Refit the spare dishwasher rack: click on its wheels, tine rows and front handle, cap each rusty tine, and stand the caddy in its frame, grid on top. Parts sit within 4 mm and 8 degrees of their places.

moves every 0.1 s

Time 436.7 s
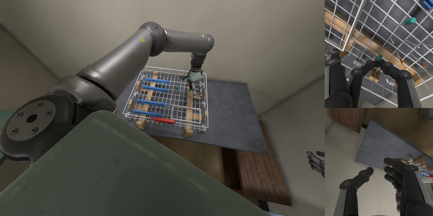C558 R652616266486577563409515461025t500478645i523520647m500521646r477520647e622553156 L550644382503600491467510594000t500507642i523407637m500499643r477409638e489547347

L496502497
L496504498t500495498i500497498m500509496r500496497
L496506498t500480488i500503502m500530478r500502502
L496506498t500468476i500506505m500544457r500505504
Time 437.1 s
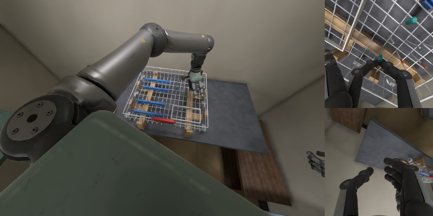C558 R652616266486576563409515461025t500478645i523520647m500521646r477520647e622553156 L550645383503600491467510594000t500508643i523399631m500500644r477399630e490547347

L495505498i500508506r500506505
L495505497t500468477i500506504m500543459r500506505
L495505497i500504503m500543459r500506505
L495505497r500507505
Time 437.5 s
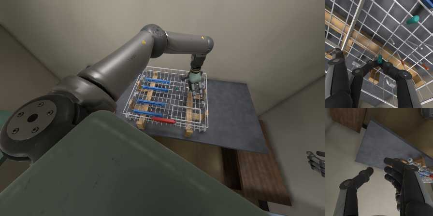C558 R652616266486577563409515461025t500478645i523520647m500521646r477520647e622553156 L550646383503600491467510594000t500507642i523412641m500499644r477405636e490548347

Li500499499r500507504
Lm500543458r500507504
L495503497r500507504
Li500498499m500544457r500507504
